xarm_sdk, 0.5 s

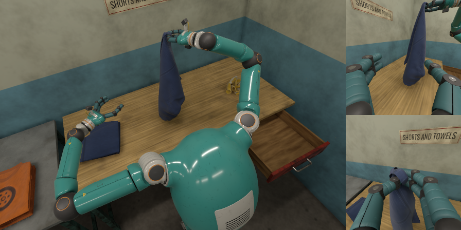R 530 -93 1429, 93 33 -17, 33 -94 0, 0, tips 0 -3 144, 12 6 147, -12 2 147. L 462 281 1208, 51 -86 3, -86 -51 0, 92, tips 0 55 146, 12 -54 146, -12 -54 147. Base. Camera -338 269 1871, 63 -24 -73, -43 -90 -8
right.set_servo_cartesian([529.8, -93.4, 1428.7, 179.7, -80.1, 19.5])
right.set_gripper_position(0)
right.move_thumb(0.0, -3.5, 143.6)
right.move_index(11.5, 6.2, 147.1)
right.move_middle(-11.5, 2.2, 146.7)
left.set_servo_cartesian([462.0, 280.7, 1208.3, -4.6, -88.0, 125.1])
left.set_gripper_position(620)
left.move_thumb(0.0, 55.1, 145.8)
left.move_index(11.5, -53.8, 146.5)
left.move_middle(-11.5, -54.0, 147.0)
base.move(0.0, 0.0, 0.0)

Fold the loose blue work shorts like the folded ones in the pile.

right.set_servo_cartesian([529.5, -93.4, 1429.3, 180.2, -80.3, 19.0])
right.move_thumb(0.0, 16.1, 132.3)
right.move_index(11.5, -13.3, 137.4)
right.move_middle(-11.5, -15.8, 136.8)
left.set_servo_cartesian([461.9, 280.6, 1208.2, -4.9, -88.0, 125.4])
left.move_thumb(0.0, 55.3, 145.8)
left.move_index(11.5, -53.4, 147.1)
left.move_middle(-11.5, -53.5, 146.8)
base.move(-0.1, 0.0, 0.0)
